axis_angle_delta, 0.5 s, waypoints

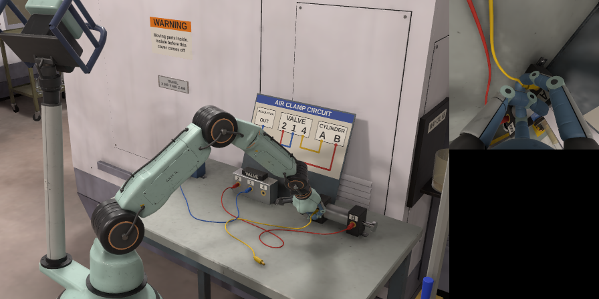R 636 -236 43, 53 0 -85, 85 0 53, 14, tips 0 29 102, 8 -4 140, -6 -5 139. Base. Camera -734 -939 958, 72 57 -40, 62 -78 -1

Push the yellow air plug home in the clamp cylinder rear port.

position: 1.3 0.1 0.4; gripper: 2.7; thumb: 0.0 0.0 -0.1; index: -2.2 -0.5 -1.7; middle: 2.4 -0.4 -1.8
base: 0.0 0.0 0.0
